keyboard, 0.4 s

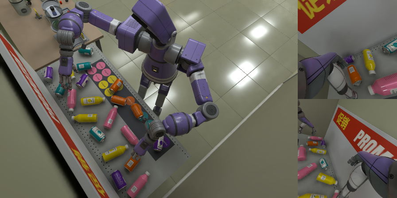R -355 871 512, 0 99 -11, -14 -11 -98, 96, tips 15 -12 123, 21 106 124, 4 106 125, -13 107 122. L 19 1049 176, -2 100 3, 64 -1 77, 83, tips 15 2 124, 21 -96 126, 4 -96 125, -12 -95 122. Base. Camera 1214, 6 90 42, 100 -7 0

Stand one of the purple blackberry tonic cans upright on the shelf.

L> d40 f15 w16 i2 e15 j3 x5 thumb 0 1 0 index 0 1 0 middle 0 2 0
